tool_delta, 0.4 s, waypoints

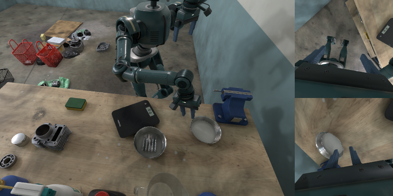R 216 566 357, 29 94 -17, -79 34 50, 34. L 199 358 708, 0 100 0, -78 0 -62, 110. Camera 664, 3 78 62, 100 -4 0

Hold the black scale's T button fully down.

R494491519501500500500 L500500500
